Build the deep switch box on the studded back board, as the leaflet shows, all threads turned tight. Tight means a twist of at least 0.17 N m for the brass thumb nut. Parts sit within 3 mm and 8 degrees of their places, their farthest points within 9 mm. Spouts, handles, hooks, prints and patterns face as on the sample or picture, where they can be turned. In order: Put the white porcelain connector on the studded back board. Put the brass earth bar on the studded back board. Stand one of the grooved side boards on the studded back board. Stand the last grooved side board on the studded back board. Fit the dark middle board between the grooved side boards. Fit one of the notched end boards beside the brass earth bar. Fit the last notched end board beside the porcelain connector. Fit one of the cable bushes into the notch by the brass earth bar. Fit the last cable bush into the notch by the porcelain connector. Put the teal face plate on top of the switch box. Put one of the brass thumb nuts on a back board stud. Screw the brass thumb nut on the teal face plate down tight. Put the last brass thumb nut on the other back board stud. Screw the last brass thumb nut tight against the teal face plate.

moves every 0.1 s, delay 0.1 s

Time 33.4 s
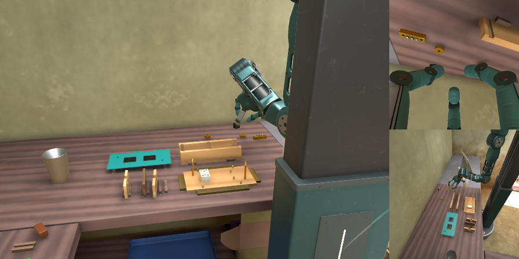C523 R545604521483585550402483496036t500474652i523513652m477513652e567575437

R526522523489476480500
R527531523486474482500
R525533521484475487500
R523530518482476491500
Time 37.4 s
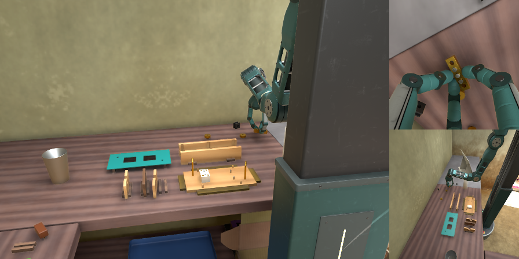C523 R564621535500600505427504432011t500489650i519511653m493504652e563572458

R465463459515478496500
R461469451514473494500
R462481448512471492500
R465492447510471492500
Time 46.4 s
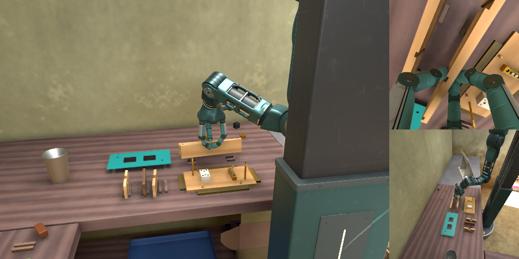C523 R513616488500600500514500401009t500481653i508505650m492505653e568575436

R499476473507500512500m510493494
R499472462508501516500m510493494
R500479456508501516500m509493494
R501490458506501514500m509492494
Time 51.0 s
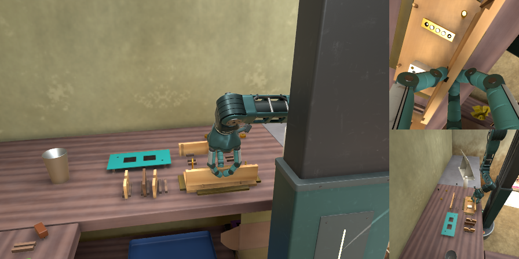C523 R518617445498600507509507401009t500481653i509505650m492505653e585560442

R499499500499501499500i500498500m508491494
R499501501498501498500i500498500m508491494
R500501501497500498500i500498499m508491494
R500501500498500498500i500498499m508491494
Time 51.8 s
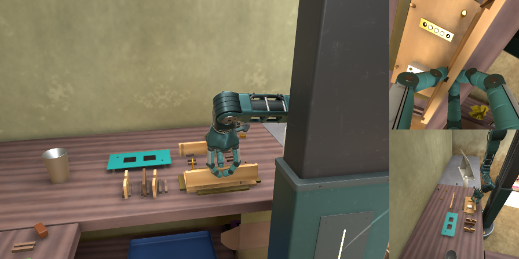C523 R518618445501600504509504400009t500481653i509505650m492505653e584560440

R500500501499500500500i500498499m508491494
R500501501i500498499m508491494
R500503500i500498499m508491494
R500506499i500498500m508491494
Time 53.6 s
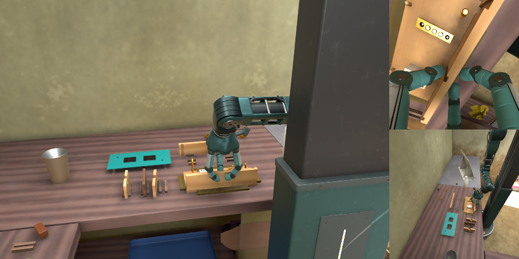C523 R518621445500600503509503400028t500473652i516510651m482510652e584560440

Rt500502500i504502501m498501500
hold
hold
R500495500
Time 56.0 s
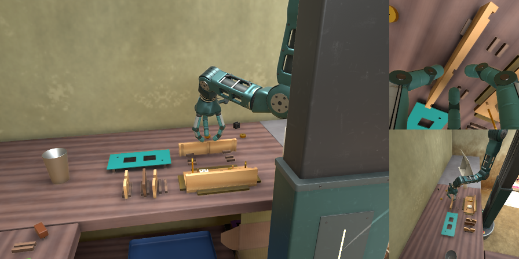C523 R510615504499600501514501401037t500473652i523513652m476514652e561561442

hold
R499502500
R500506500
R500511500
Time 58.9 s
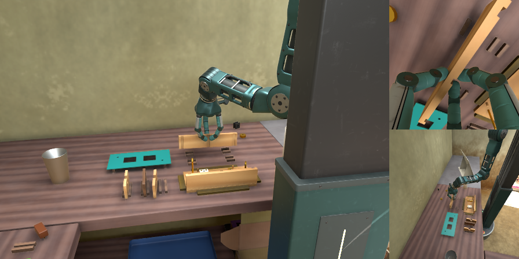C523 R510616504499600500514500401013t500481652i512507650m489506651e561561442

R501497486505500505500
R502499473507500506500
R503500462507500506500
R505500454505500503500
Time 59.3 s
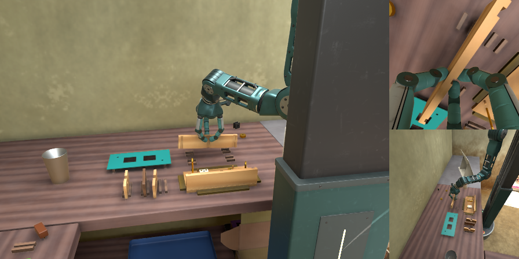C523 R510615499494600507513507401013t500481652i512507650m489506651e568562436

R506500451503500501500
R506501454501500498500
R507501459498500495500
R505501469496501493500
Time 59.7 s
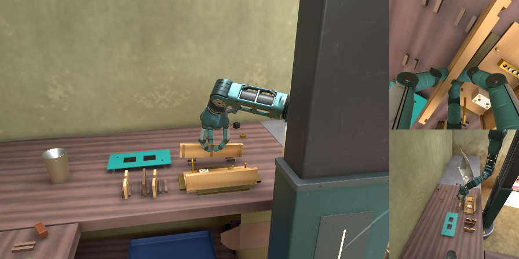C523 R513615479492599513513514402013t500481652i512507650m489506651e581560431

R504501479495500493500
R502504489496500495500
R501507496498500497500
R500505499499500498500
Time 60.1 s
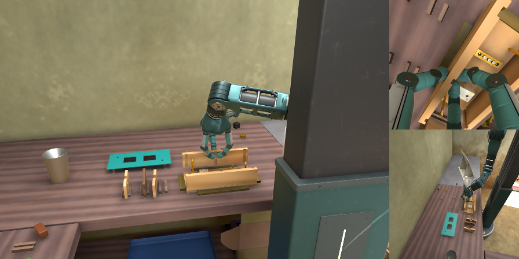C523 R515616469501600508514508401013t500481652i512507650m489506651e582561433

hold
hold
hold
R499500500499500500500
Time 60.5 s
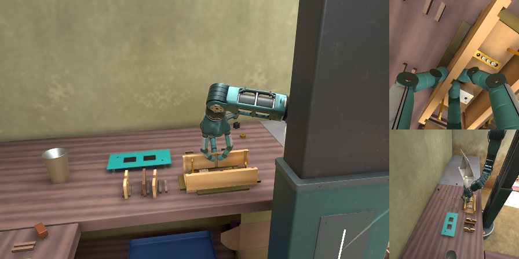C523 R515617469502600507514507401013t500481652i512507650m489506651e581561434

R499501500497500501500
R499502501m507495496
R500503501
R500505500
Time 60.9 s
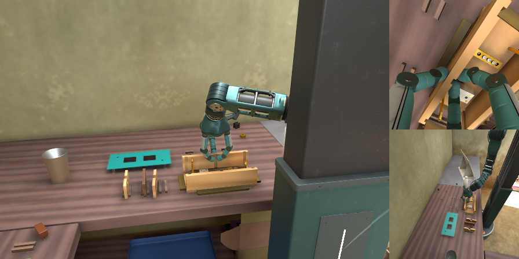C523 R515618469502600505514504401013t500481652i512507650m489506651e580561433

R500506499
R500506499
R501507500
hold
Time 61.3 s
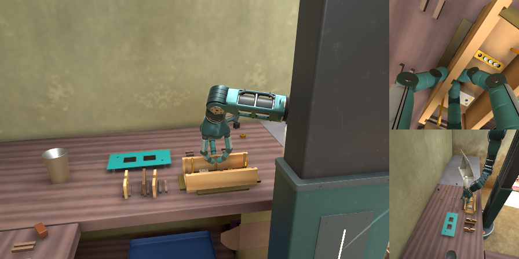C523 R515620469501600505514505401013t500481652i511507650m489506651e580561433

Rt500506497i497498498m505496497
R500500500t500502499i499499499m502499499
R500499500t500499500i501500500m499500500
Rt500499500i501501500m499501500
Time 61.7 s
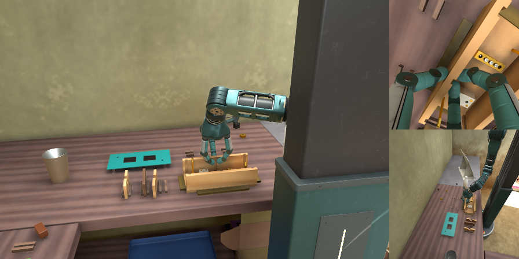C523 R515621469502600505514505401014t500480652i512507650m489507651e580561433

Rt500498500i502501500m498501500
Rt500498500i502501500m498501500
Rt500495500i506504501m493504500
Ri507504502m491505501
Rt500498500i507504502
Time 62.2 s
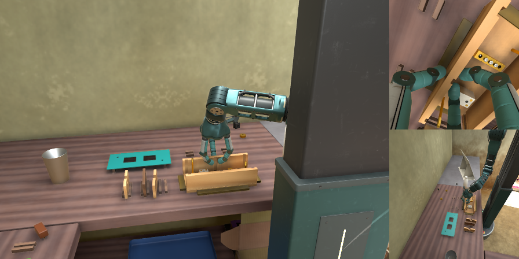C523 R515620469502600505514504401024t500476653i516509651m484509651e580561433

hold
hold
hold
R500492500i501501500
R500483500501501501500t500503500i498499500m502499500
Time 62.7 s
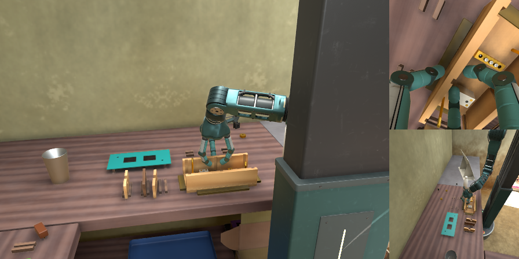C523 R515620469501600505514504401033t500475653i521512652m478512652e580561433

R499470499503505506500t500503499i496498499m504498499
R498461498505510513500t500502500i499499500m502499500
R495460497505518518500t500503499i497499499m503498499
R492466497503526521500t500505498i494497497m506496497
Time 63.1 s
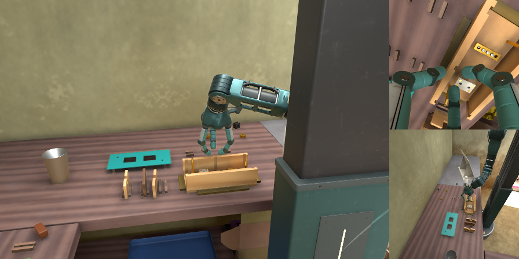C523 R514609469493599509506509401028t500477652i519511652m481511652e584560433

R489479497499530523500t500500501i500500501m500500501
R487491497496531523500t500498501m498501501
R487498497493531522500
R486500497490530522500
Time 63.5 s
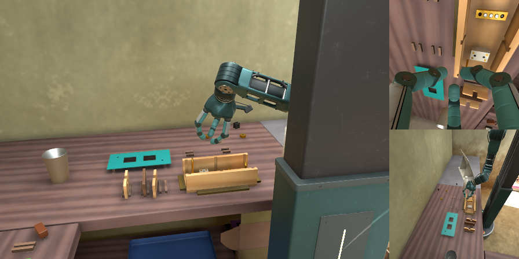C523 R509599468467593518463505407024t500479652i517510652m482510652e586560434

R486501497488529521500
R487500496485528519500
R487500496483528517500
R486500497481527516500
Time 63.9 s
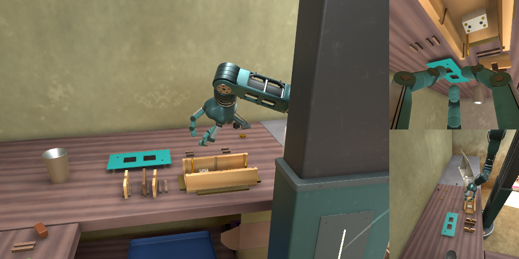C523 R503599466448583521431474432027t500478652i519511653m481511652e585560434

R485501497480527515500
R486500496479526514500
R486500496478526513500
R486500496477526512500
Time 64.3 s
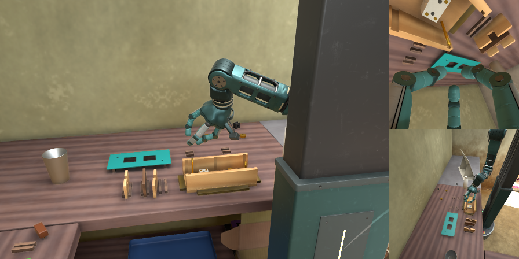C523 R497599465439576521421444475027t500478652i519511653m481511652e580561433

R486500496476526511500
R486500495475526510500
R486500495475526509500
R486500495475527509500
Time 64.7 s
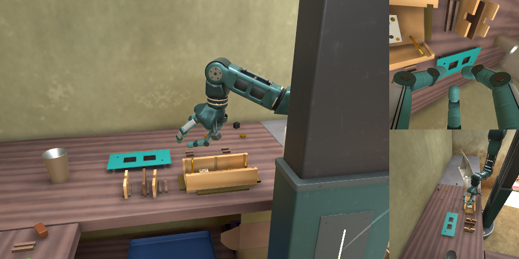C523 R491599463435573520432432526027t500478652i519511653m481511652e576561433

R486500495475527508500
R486500494475527508500
R486499494476527508500
R486499494476527507500
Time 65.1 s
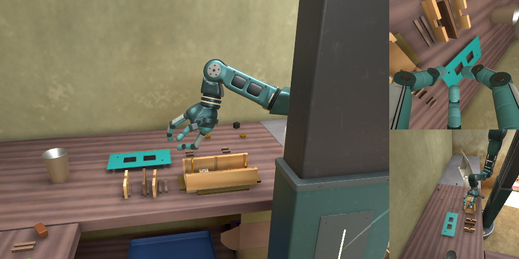C523 R484599460434572520459443572027t500478652i519511653m481511652e573562433

R486500494475527506500
R485500494476527505500
R485500494476528503500
R485499494477528502500
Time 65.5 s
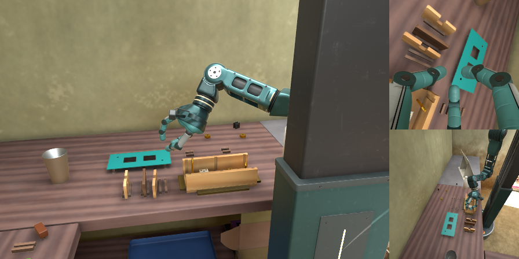C523 R478599458436574520498472596027t500478652i519511653m481511652e573562433

R486499494477528500500
R486499493478528497500
R485500493479528494500
R485500493481529492500
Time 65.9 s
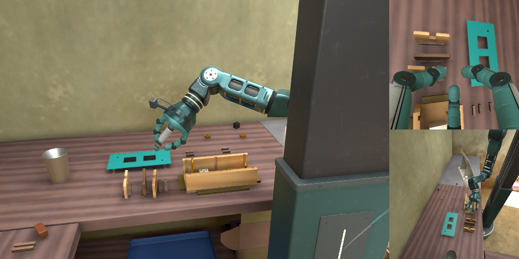C523 R472598455445581520538504592027t500478652i519511653m481511652e571562435

R484501493482530488500
R484505493483530484500
R484515493485531480500
R484525492488532476500
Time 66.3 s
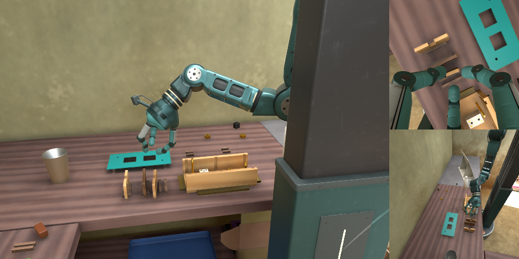C523 R466600452468594516575515565027t500478652i519511653m481511652e560562438

R484529492491531474500
R485528494494528472500
R489519495498521473500
R493510497500514477500
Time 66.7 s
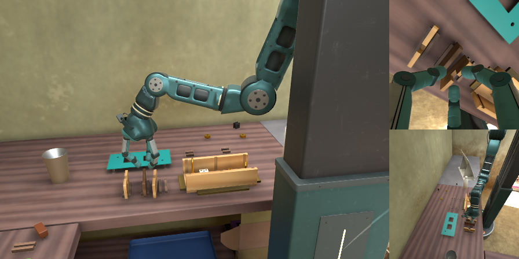C523 R461611449511599508596488525027t500478652i519511653m481511652e537556441

R498503498500507486500
hold
R502500500
hold
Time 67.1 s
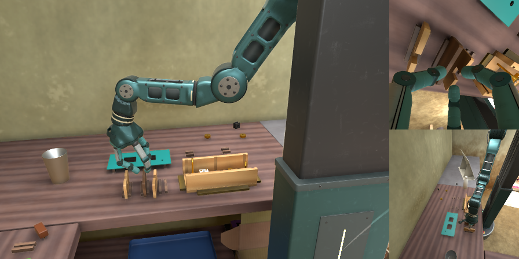C523 R459613448534594505593466513027t500478652i519511653m481511652e522549441

hold
hold
hold
R500500500500500501500
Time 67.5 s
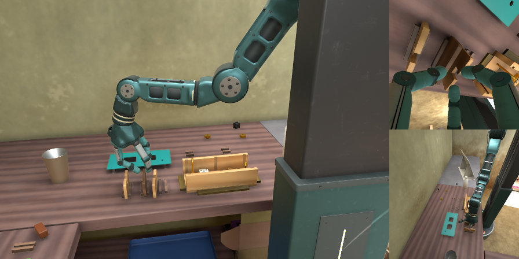C523 R460613448533594505593467513027t500478652i519511653m481511652e522549441

hold
hold
hold
hold
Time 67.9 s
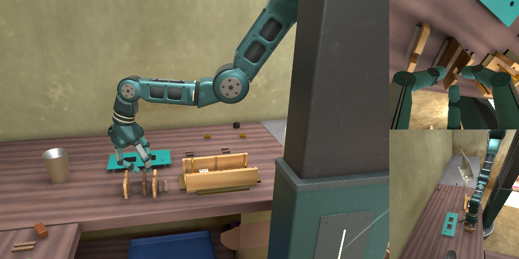C523 R459613448532595505594467513027t500478652i519511653m481511652e523549441

hold
hold
R501504500500499499500
R501508500
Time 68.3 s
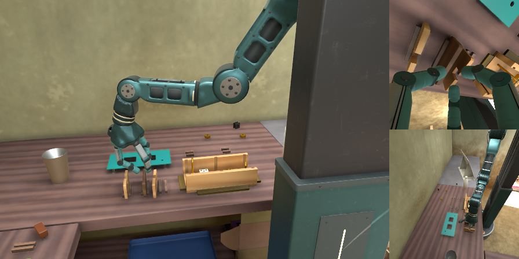C523 R459614448532595505594467513027t500478652i519511653m481511652e523549441

R500514500
R500518500t500503500i497498500m502499500
R500517500t500505500i495497500m504498500
R500511500t500505500
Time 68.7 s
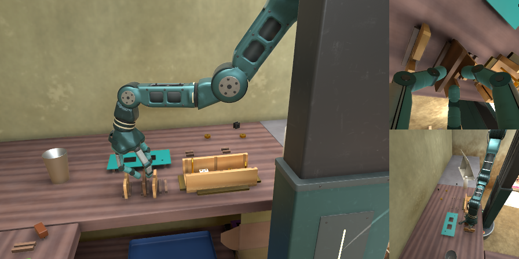C523 R460619448533594505593466514027t500478652i518511653m481511652e522549441

R500505500t500505500i495497500m504498500
Rt500505500i495497500m504498500
Rt500505500i495497500m504498500
Rt500500499i494497499m504497500
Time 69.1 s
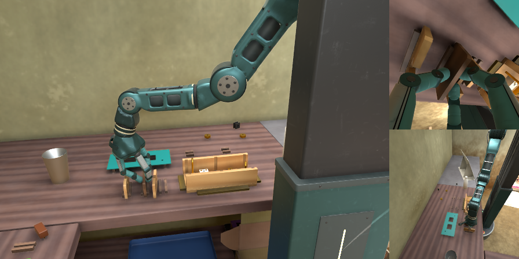C523 R460622448533594505593467514016t500484653i513508653m485509653e521548441

Ri493496499m505497500
Rt500499499i493496498m506497499
Ri493496499m506497500
Rm506497499
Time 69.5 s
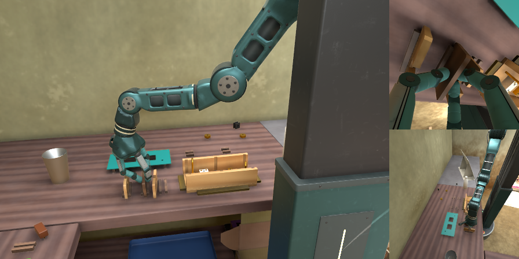C523 R460622448533594505593467514010t500483653i509505654m489506653e521548441

Rm506497500
Rt500503499i495497497m504498498
R500498500t500506497i491495494m507496495
R500494500t500510496i487493491m511494492
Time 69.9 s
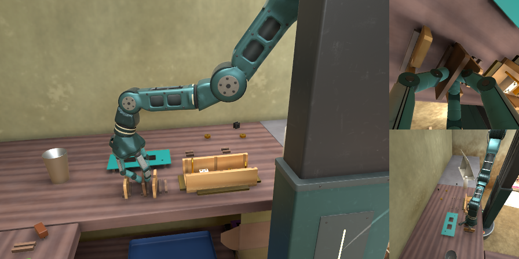C523 R460622448533594505593467514007t500482653i507504654m492504654e521548441

R500488501i487492491m511494492
R501484501
R501486500t500509496
R500491500
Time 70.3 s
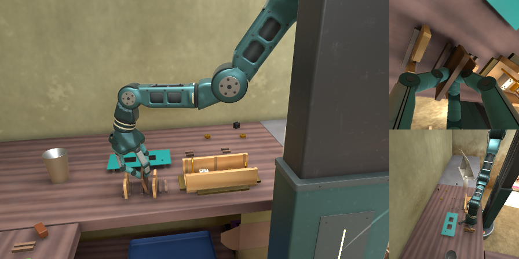C523 R460618449533594505593467514004t500483652i506503653m493504652e522549441

R500495500
R499498500
hold
hold
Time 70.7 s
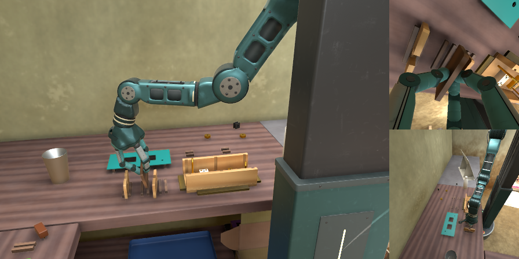C523 R460615449533594505593467514004t500483652i506503653m493504652e523549441

R500493500
R502485501500500501500
R509477503501500507500
R517473504501500513500
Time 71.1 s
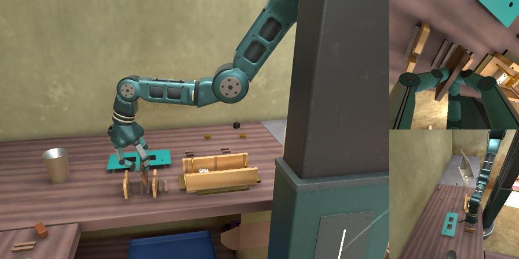C523 R460612449532595505594467514004t500483652i506503653m493504652e523550441

R529474507502500518500
R541481511503500521500
R551489513503500522500
R556496513503500519500
